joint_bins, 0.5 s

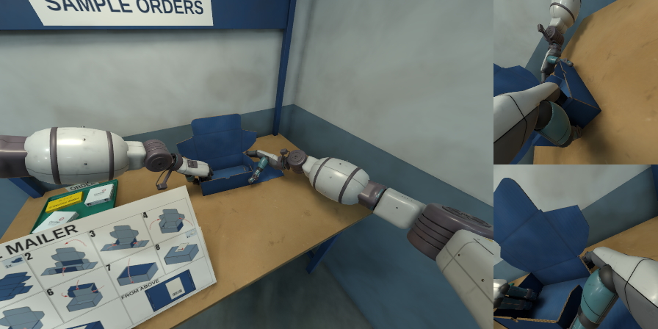R joints 87 34 -74 78 125 -30 6, 822 45 41, -29 84 -46, 94 33 0, 119, tips 19 -27 144, 30 142 146, 6 139 149. L joints 127 58 -121 108 78 -25 -20, 737 239 26, 32 14 -94, -37 93 1, 4, tips 22 -48 152, 30 -71 152, 6 -72 153. Torso joints 425. Base. Head 3 40. Camera 225 4 568, 76 4 -64, 5 -100 0

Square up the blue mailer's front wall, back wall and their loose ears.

131 139 116 148 116 152 151 255 128 130 128 128 125 128 128 127 128 127 128 129 125 157 129 90 0 128 128 128 128 128 128 128 128 128 128 128 128 128 128 128
